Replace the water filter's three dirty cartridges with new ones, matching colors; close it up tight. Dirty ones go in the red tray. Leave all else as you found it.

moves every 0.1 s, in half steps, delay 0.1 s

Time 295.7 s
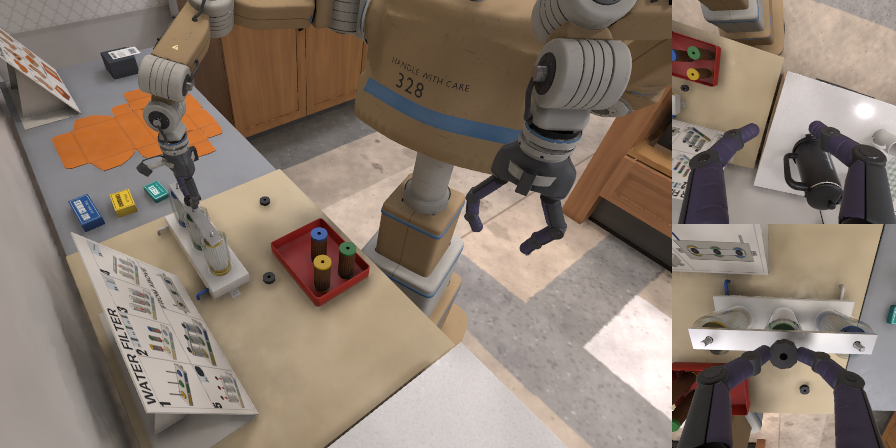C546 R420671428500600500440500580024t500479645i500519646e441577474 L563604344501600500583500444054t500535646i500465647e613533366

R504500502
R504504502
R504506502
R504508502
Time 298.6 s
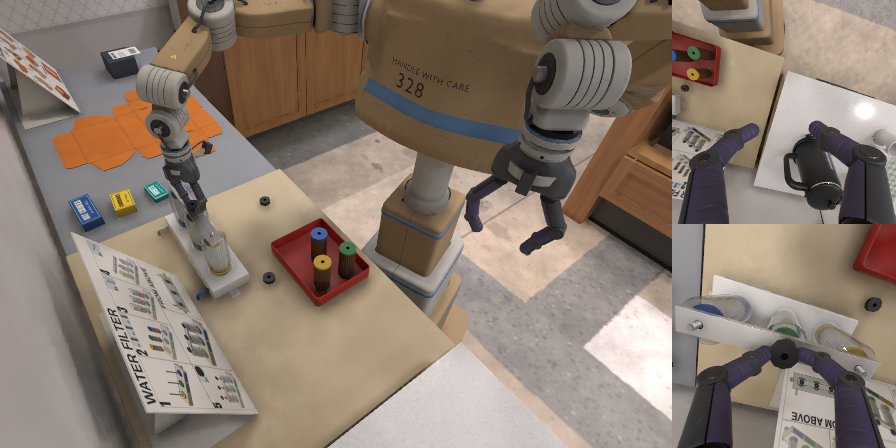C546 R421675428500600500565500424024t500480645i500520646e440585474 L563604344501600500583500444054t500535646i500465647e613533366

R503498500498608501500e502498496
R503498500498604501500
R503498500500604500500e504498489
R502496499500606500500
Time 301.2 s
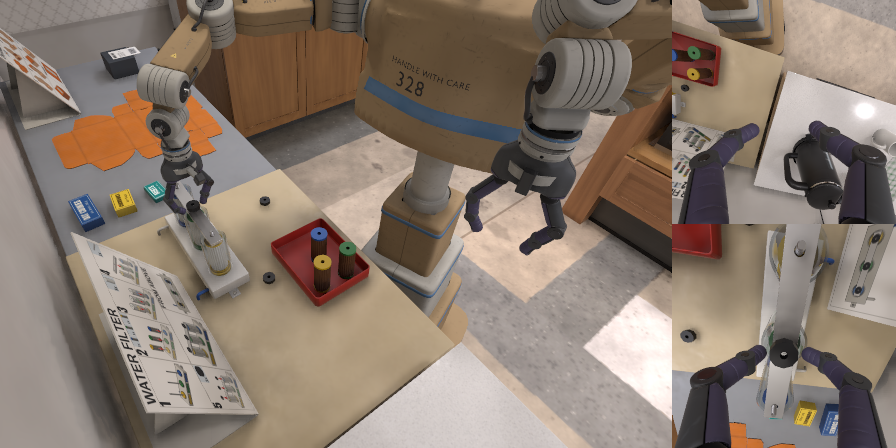C546 R421675428500600500434500425038t500473646i500527646e440583474 L563604344501600500583500444054t500535646i500465647e613533365

R503494500500390500500
R504496502501390502500e506482485
R503496500498392501500
R504496502500390500500
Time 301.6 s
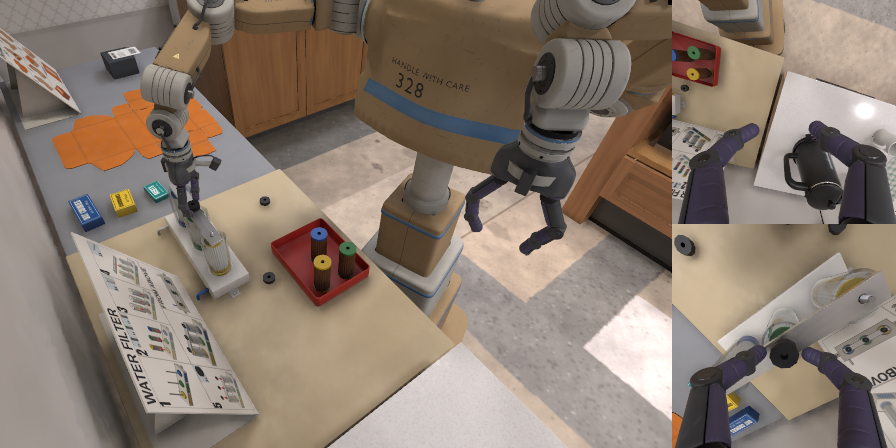C546 R421675428500600500511500401038t500473646i500527646e441581473 L563604344501600500583500444054t500535646i500465647e613533366

R503496503500392500500e505502490
R503496500500390500500
R504498502501390502500e501504492
R504496502500392503500
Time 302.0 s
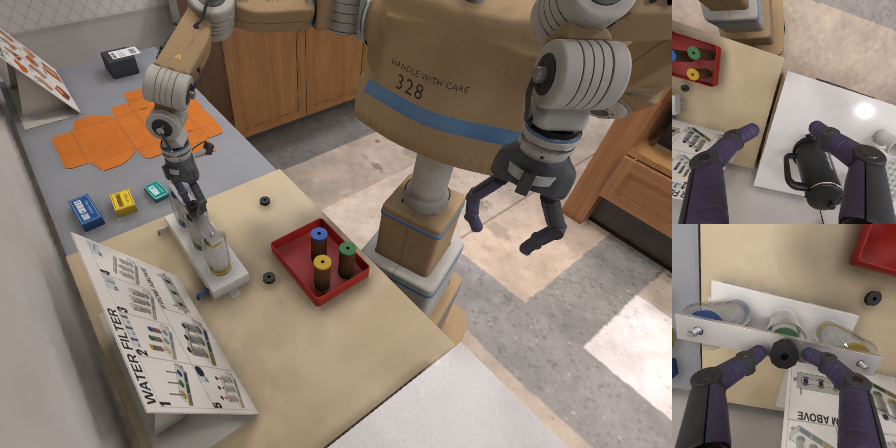C546 R421675428500600500580500440038t500473646i500527646e441579473 L563604344501600500583500444054t500535646i500465647e613534366

R503498503500390500500e502506493
R503496500500390500500
R503496500500392500500e499502493
R503496500498392501500
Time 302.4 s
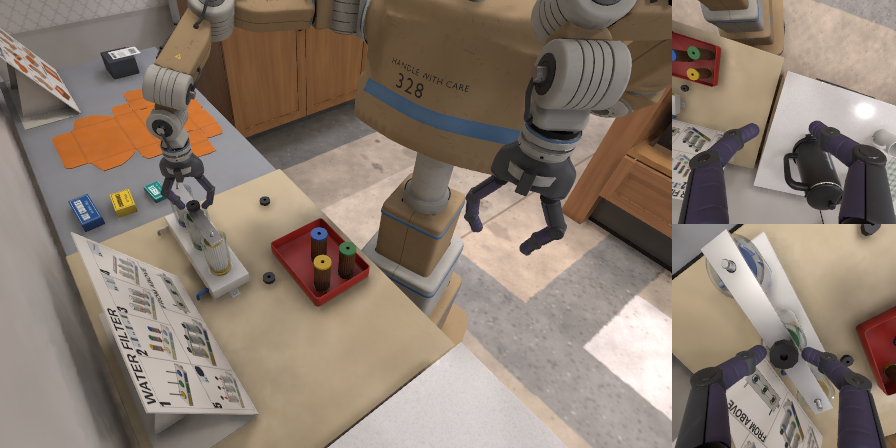C546 R421675428500600500598500519038t500473646i500527646e441579473 L563604344501600500583500444054t500535646i500465647e613533366

R504496502500394500500e500506494
R504496502500390500500
R504498502500390500500t500504500i500496500e499504493
R503496500498390501500
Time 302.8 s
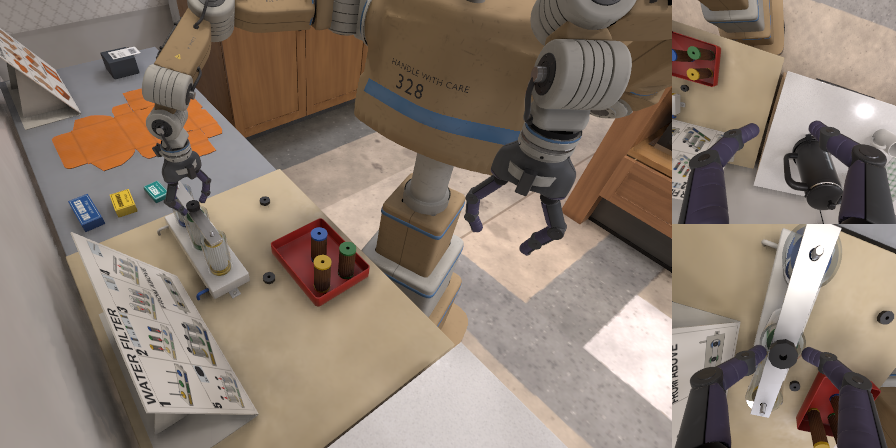C546 R421675428501600500553500585037t500473646i500527646e441579473 L563604344501600500583500444054t500535646i500465647e613534366

R504496502498398501500t500504500i500496500e502502496
R504496502500438500500t500504500i500496500
R503496503501488502500t500499500i500496500
R503496500501544502500t500502499
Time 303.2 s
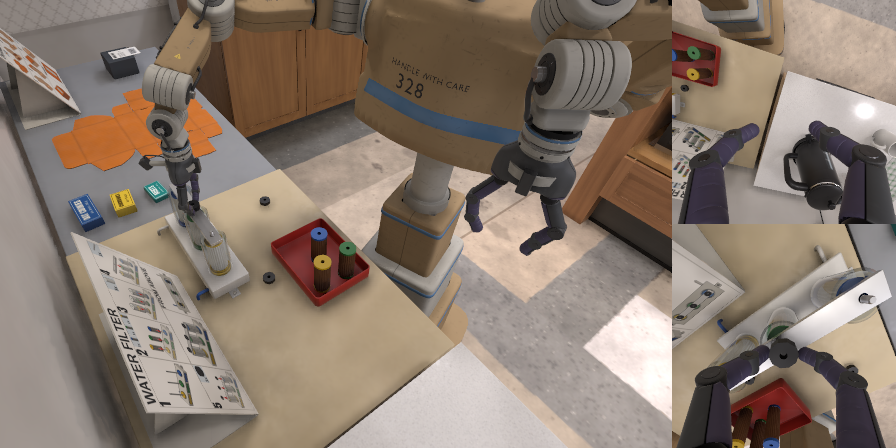C546 R421675428500600500500500600028t500477646i500522646e441579473 L563604344501600500583500444054t500535646i500465647e613533366

R504496502500588500500t500508498i500490497
R504496502500608500500t500514496i500482494
R504498502500610500500t500516494i500477490
R504498502500608500500e500512494
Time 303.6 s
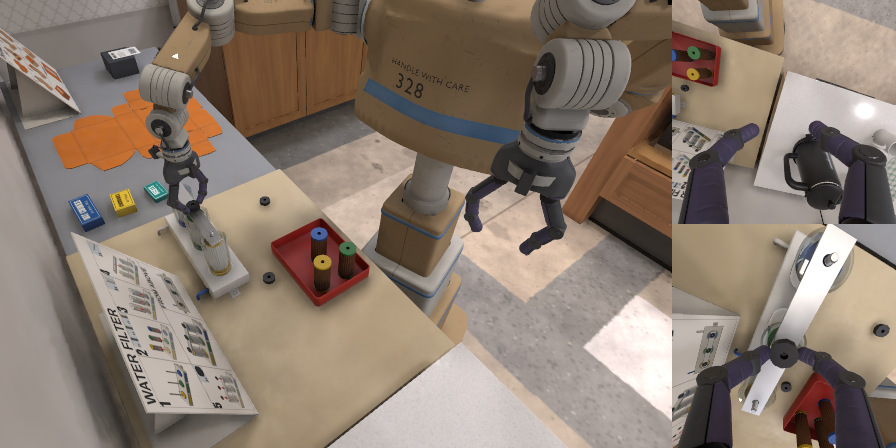C546 R421675428500600500567500574025t500479646i500521646e440583474 L563604344501600500583500444054t500535646i500465647e613533366

R504496502500610500500t500516494i500476490
R504496502500610500500i500477491
R504496502500612500500e502508493
R504496502500610500500e504500492
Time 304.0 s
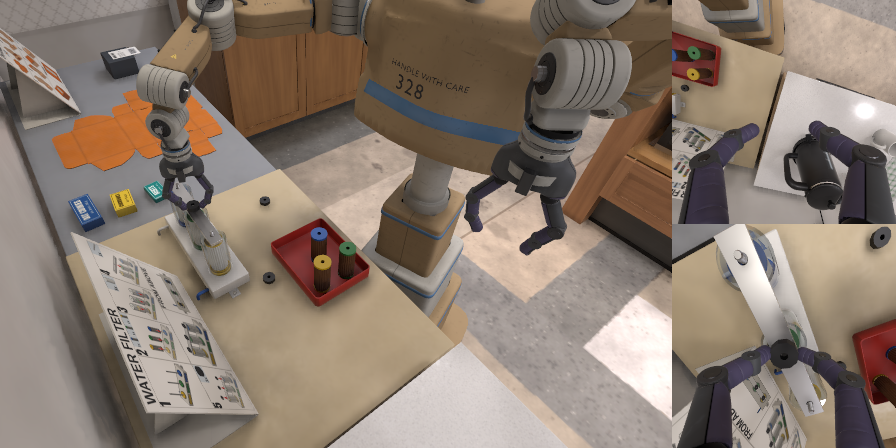C546 R421675428500600500599500511025t500479645i500520646e440584474 L563604344501600500583500444054t500535646i500465647e613534366

R504496502500610500500e504498492
R504496502500612500500
R504496502500610500500e504502492
R504496502500610500500
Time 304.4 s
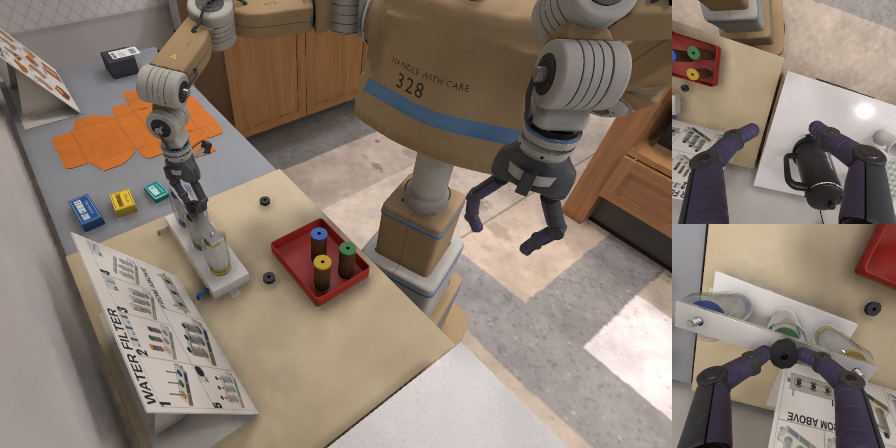C546 R421675428500600500575500433025t500479645i500521646e440585474 L563604344501600500583500444054t500535646i500465647e613533366

R503496500500610500500e505498490
R503496503500610500500
R504496502500610500500e501502492
R503496503500608500500e504494492
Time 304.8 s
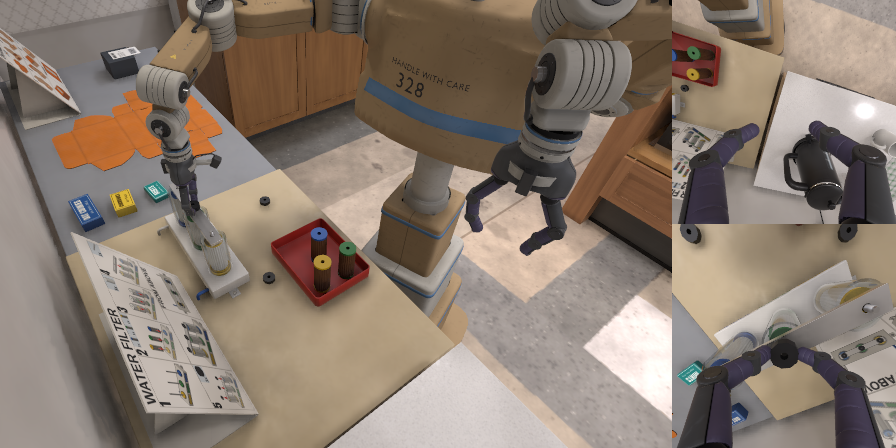C546 R421675428500600500501500400025t500479645i500521646e440585474 L563604344501600500583500444054t500535646i500465647e613533366

R503496503500610500500
R504496502500612500500e504502492
R503496503500610500500
R503496503500612500500
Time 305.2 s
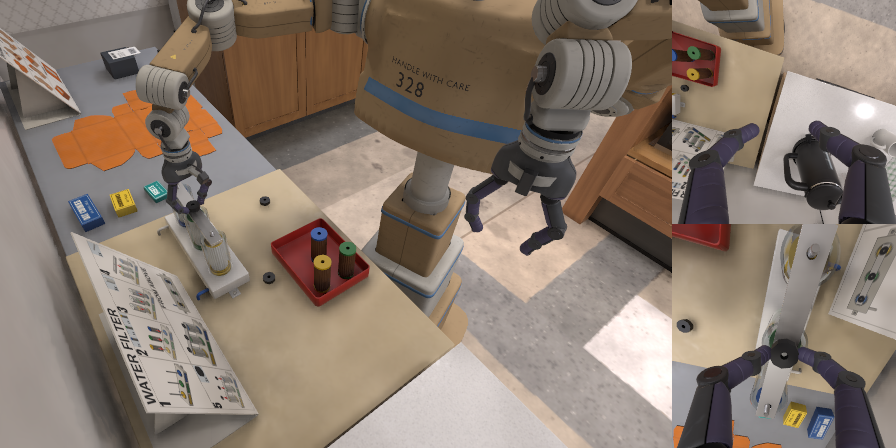C546 R421675428500600500420501439025t500479645i500521646e440585474 L563604344501600500583500444054t500535646i500465647e613533366

R503496503500604500500t500512496i500482493e503512497
R503496503500566500500t500504499i500494498
R503496503500524500500t500499500i500501500
Rt500497500i500503500
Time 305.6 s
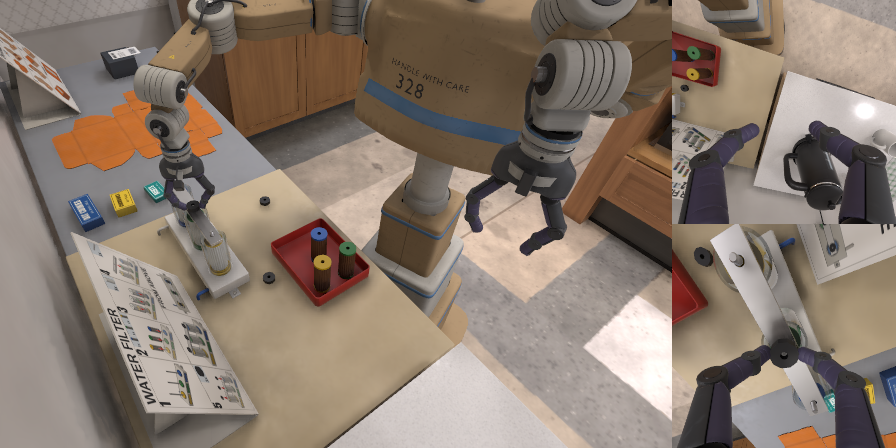C546 R421675428501600500401501486027t500478646i500522646e440586474 L563604344501600500583500444054t500535646i500465647e613533366

Rt500496500i500504500
hold
hold
Rt500499500i500502500
Rt500499500
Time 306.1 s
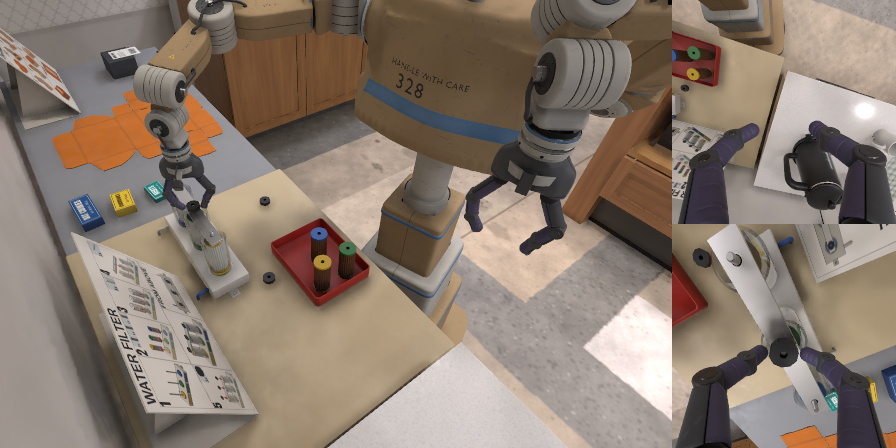C546 R421675429501600500401501486036t500474646i500526646e440586474 L563604344501600500583500444054t500535646i500465647e613533366

R504496499t500499500
Rt500499500
hold
hold
R504496502498456501500
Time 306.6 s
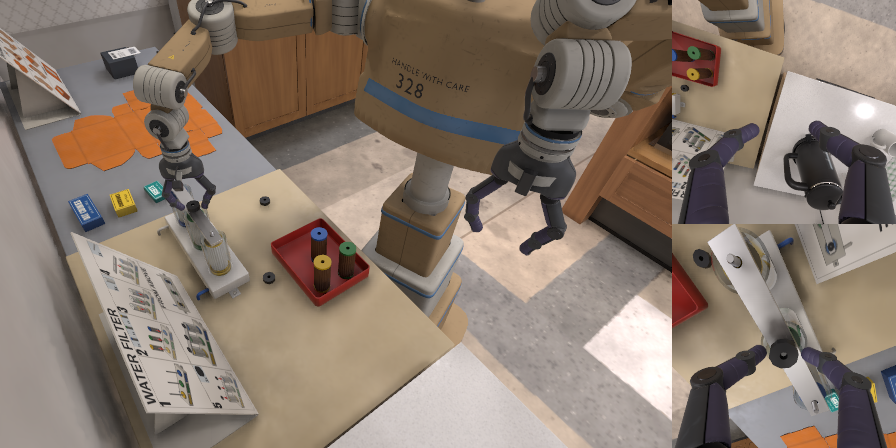C546 R421675428501600500401501486037t500473646i500527646e440586474 L563604344501600500583500444054t500535646i500465647e613533366

R504496502498410501500
R503496500501394502500
R503496500501392502500e504484483
R504496502500392500500
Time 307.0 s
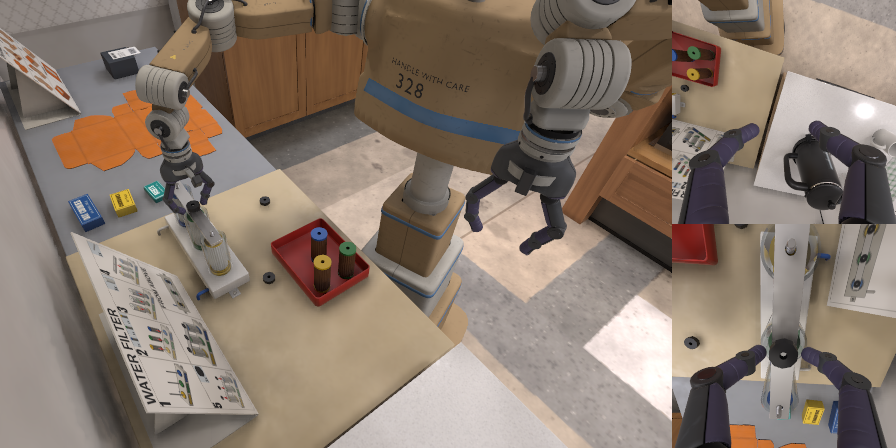C546 R420675428500600500436500423037t500473646i500527646e440584473 L563604344501600500583500444054t500535646i500465647e613533366

R504496502500392500500
R504496502500394500500
R504496502500392500500e508480485
R504496502500392500500
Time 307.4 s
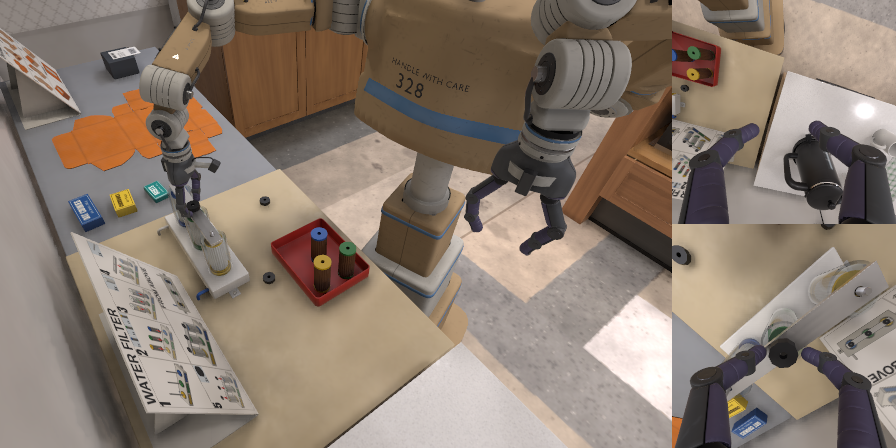C546 R421675428500600500512500401037t500473646i500527646e441580473 L563604344501600500583500444054t500535646i500465647e613533366

R504496502500392500500e501498492
R504496502500394500500
R503498500500392500500e501506492
R503498500498394501500
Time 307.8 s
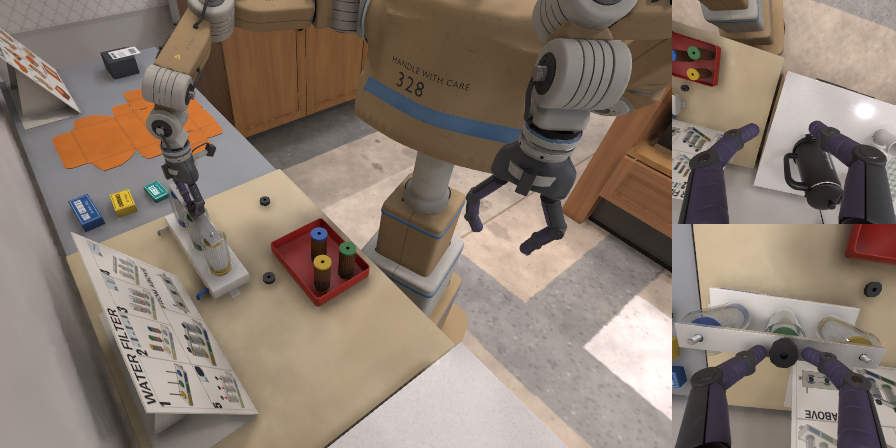C546 R421675428500600500580500440037t500473646i500527646e441579472 L563604344501600500583500444054t500535646i500465647e613533366

R503496503498392501500e503506497
R504494502500392500500 Le493500501
R504496502501392502500e502504490
R503496500500392503500
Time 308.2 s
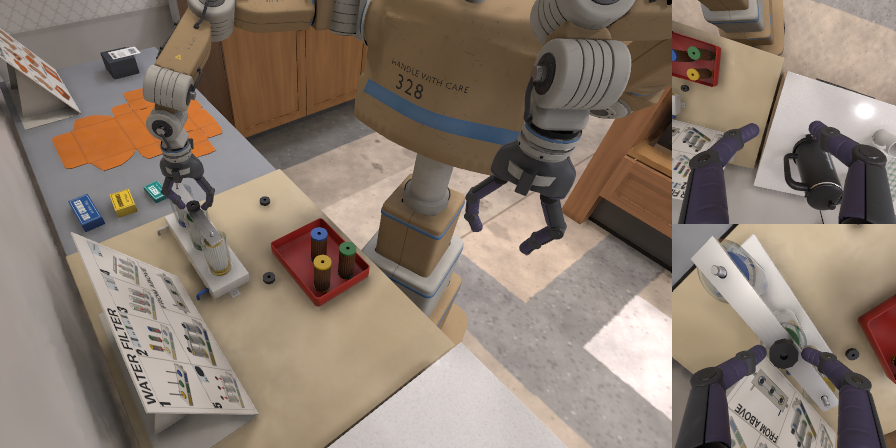C546 R421675428500600500600500508037t500473646i500527646e441579472 L563603344501600500583500444054t500535646i500465647e613534366

R503500503500394500500e500508494
R503496500500390500500
R504496502500392500500t500505500i500496500e499502493
R504494502498390501500
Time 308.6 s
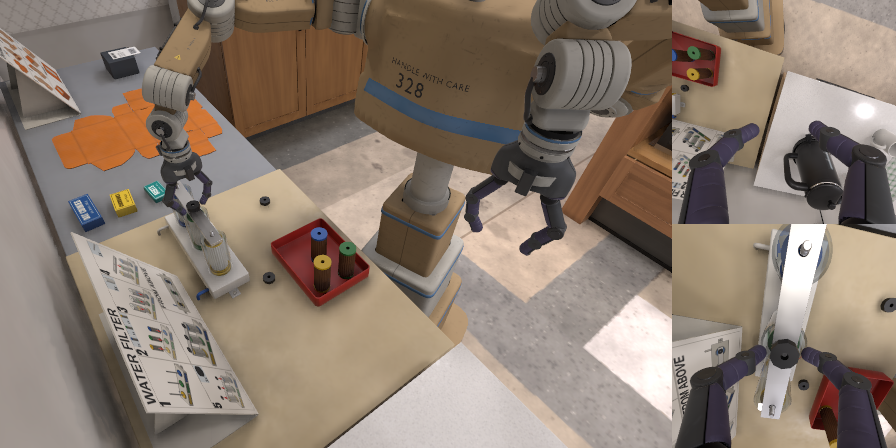C546 R421675428500600500554500584036t500474646i500526646e441579472 L563604344501600500583500444054t500535646i500465647e613533366

R504496502498400501500t500505500i500496500e503500495
R504496502500438500500t500504500i500496500
R504496502500488500500t500501500i500499500
R503498500500544500500t500506498i500491497
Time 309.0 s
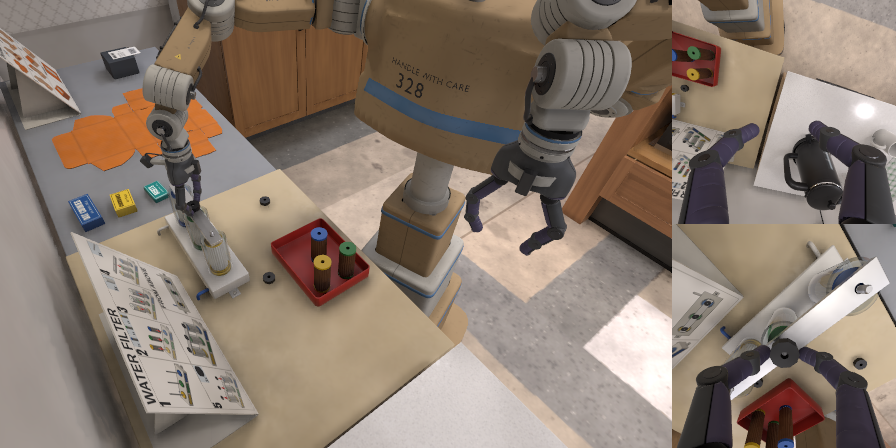C546 R421675428500600500511500599029t500478646i500523647e441579472 L563604344501600500583500444054t500535646i500465647e613533366

R503498503500588500500t500512496i500482494
R503496503500604500500t500516494i500477491
R504496502500608500500
R504496502500610500500t500516494i500477491
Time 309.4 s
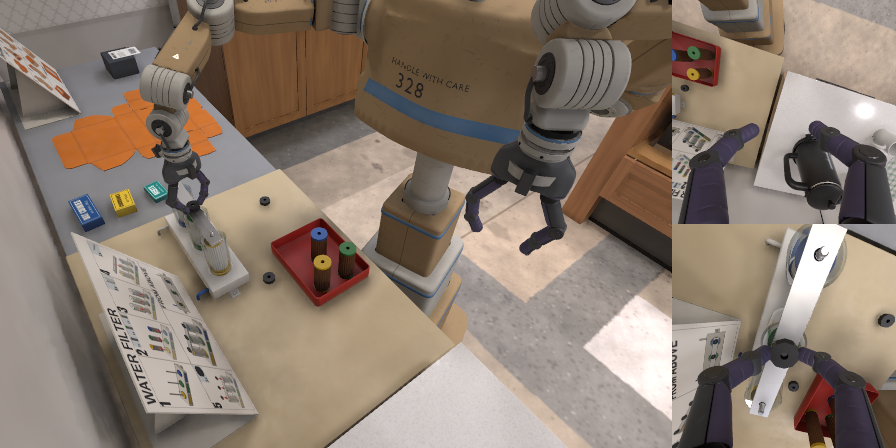C546 R421676428500600500568500574024t500480646i500521646e440581474 L563604344501600500583500444054t500535646i500465647e613533366

R504496502500608500500
R504496502500608500500
R504496502502608499500e505504488
R504496502502610499500e506494485
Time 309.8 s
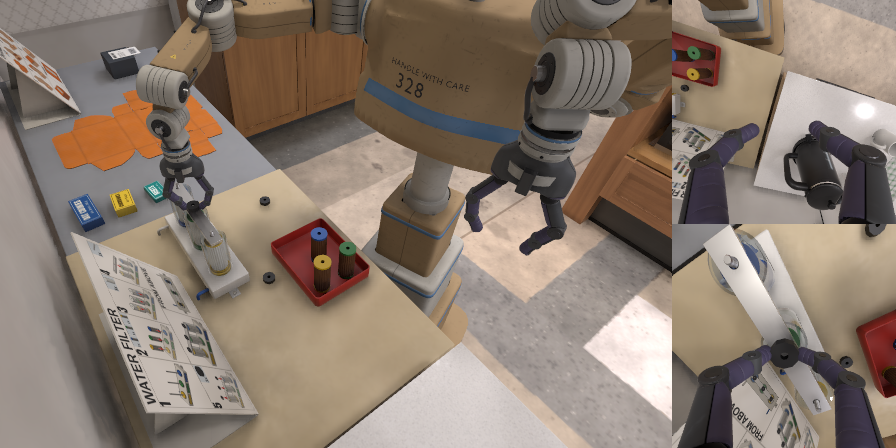C546 R421676428500600500600500501024t500480646i500520646e440585475 L563604344501600500583500444054t500535646i500465647e613533366

R503496500500610500500
R503496500500608500500e505500490
R504496502500610500500
R504496499500610500500e505500490
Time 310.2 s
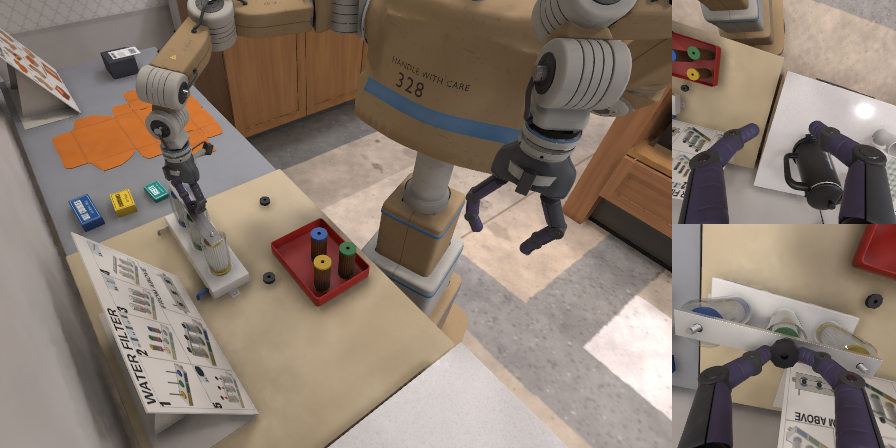C546 R421676428500600500561500421024t500480646i500520646e440585474 L563604344501600500583500444054t500535646i500465647e613533366

R503496500500610500500
R503496500500608500500e504500492
R504496502500608500500
R503496500498606501500e500504497
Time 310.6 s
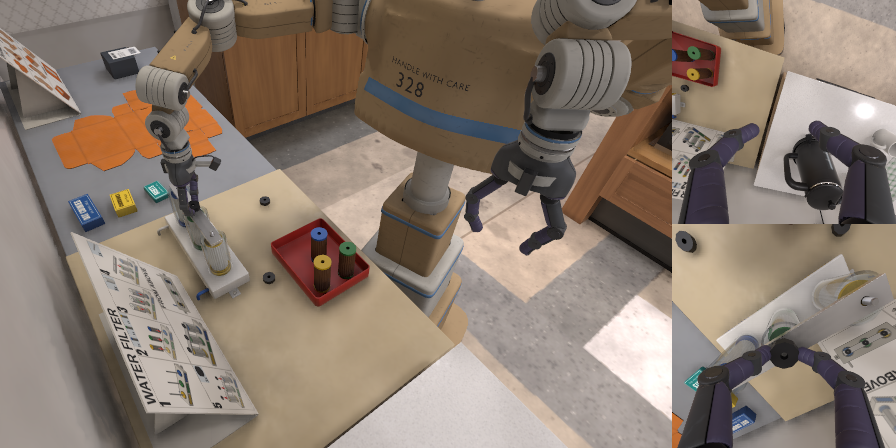C546 R421676428500600501483501401024t500480646i500520646e440585474 L563604344501600500583500444054t500535646i500465647e613533366

R503496500498608501500e499496493
R503496500500610500500
R503496500500608500500e505504493
R503496500500608500500
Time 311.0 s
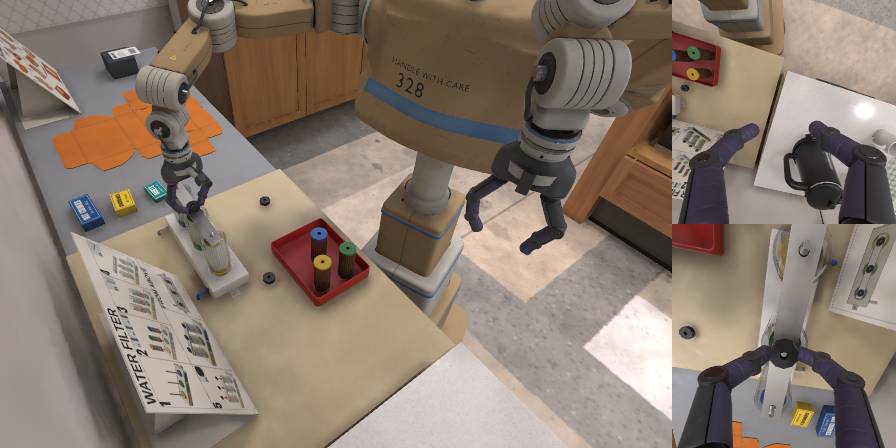C546 R421676428500600500423501436024t500480646i500520646e440585474 L563604344501600500583500444054t500535646i500465647e613533366

R503496500498604501500t500512496i500483494
R503496500498566501500t500504499i500494499e500502494
R503496500500526500500t500499500i500501500
Rt500497500i500503500
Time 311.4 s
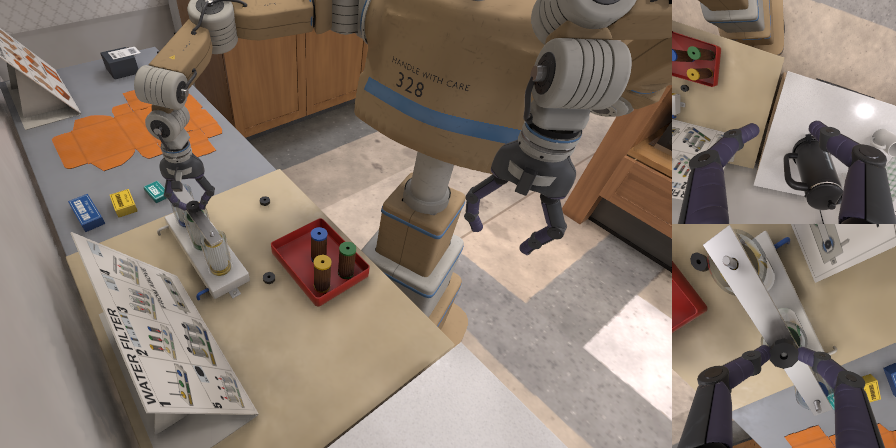C546 R421676428500600500400500492026t500478646i500521646e440586474 L563604344501600500583500444054t500535646i500465647e613533366

Rt500496500i500505500
hold
Rt500497500
hold
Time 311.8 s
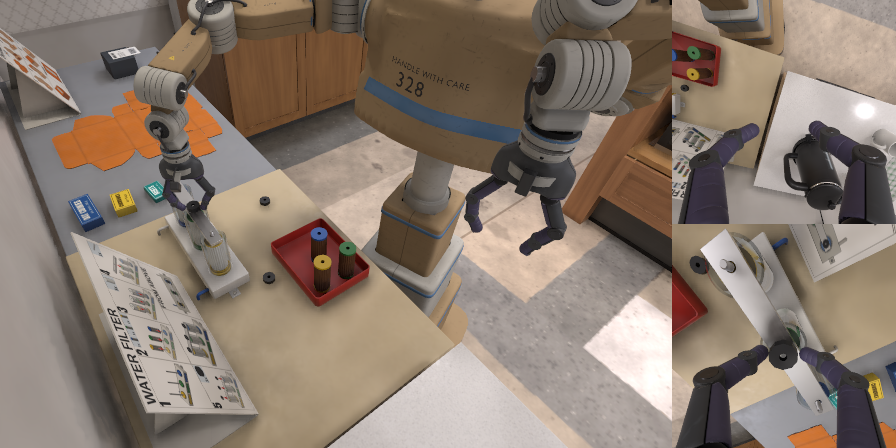C546 R421676428500600500400500492034t500474646i500525646e440586473 L563604344501600500583500444054t500535646i500465647e613533366

Ri500501500
R504496505t500499500i500501500
Ri500501500
hold
hold
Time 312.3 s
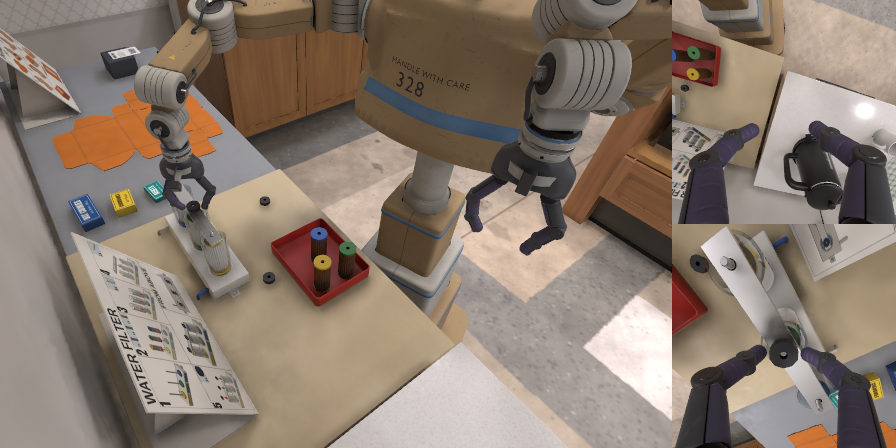C546 R421676428500600500400500492037t500473646i500526646e440586474 L563604344501600500583500444054t500535646i500465647e613533366

R504496502500454500500
R504496502500408500500
R503496500498390501500
R504496502500388500500
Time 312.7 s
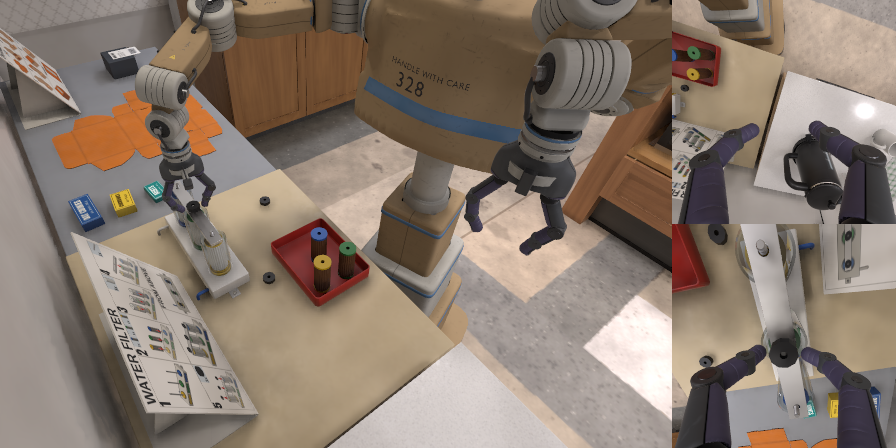C546 R421676428500600500413500450037t500473646i500526646e440585474 L563604344501600500583500444054t500535646i500465647e613533366

R504496502500388500500
R504496502500390500500e502482487
R504496502500392500500
R504496502500388500500
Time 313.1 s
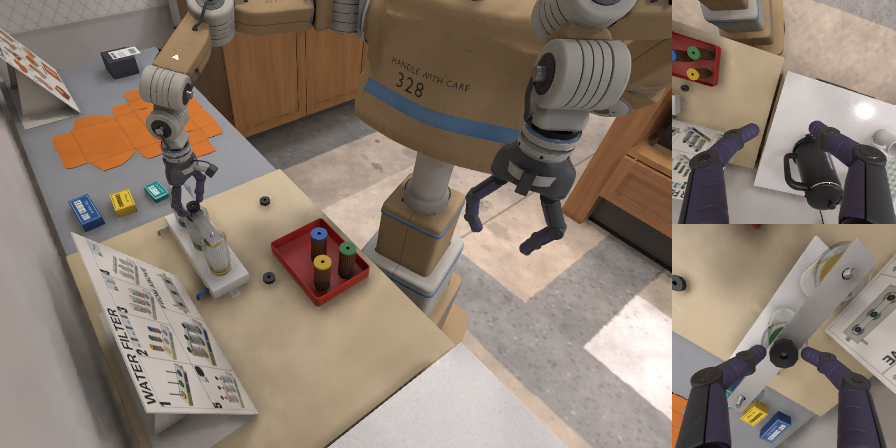C546 R421676428500600500489500401037t500473646i500526646e441581473 L563604344501600500583500444054t500535646i500465647e613533366

R503496503498388501500
R504498502498390501500e503502495
R503496500501390502500
R501496502501388502500e504504489
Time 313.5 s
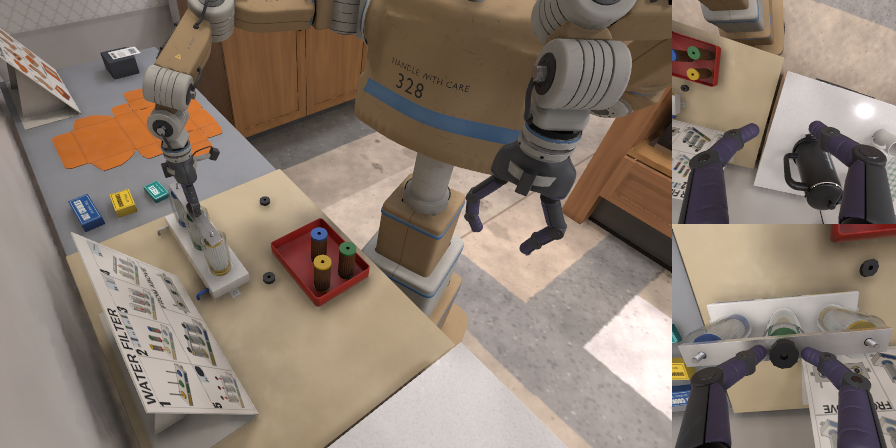C546 R421676428500600500558500419037t500473646i500526646e441579473 L563604344501600500583500444054t500535646i500465647e613533366

R503496500500388500500
R504498502500390500500e504504492
R504496502498388501500
R504496502500388500500e502506493
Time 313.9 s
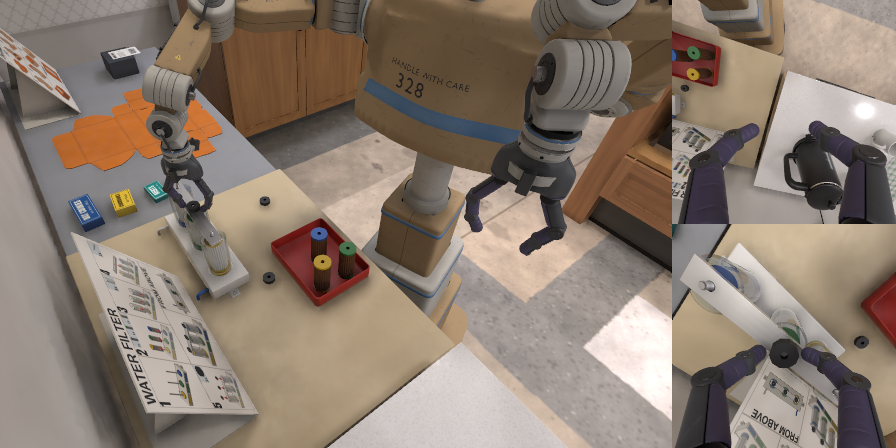C546 R421676428500600500599500489037t500473646i500526646e441579472 L563604344501600500583500444054t500535646i500465647e613533366

R504496502501390502500
R504498502500392500500e499506493
R503496500498388501500
R503496503498388501500t500505500i500495500e500500497
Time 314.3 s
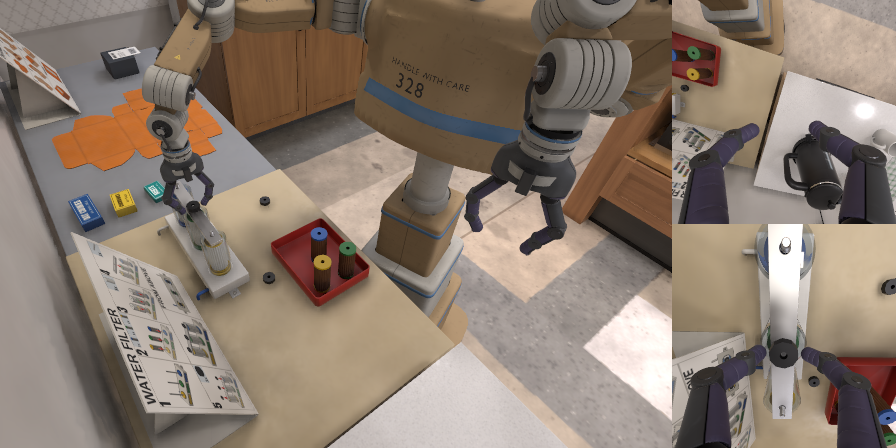C546 R421676428500600500567500574037t500473646i500526646e441579473 L563604344501600500583500444054t500535646i500465647e613533366

R504496502500390500500e502506493
R504496502500396500500t500505500
R504496502500436500500t500501500
R503496500500488500500t500506498i500492498
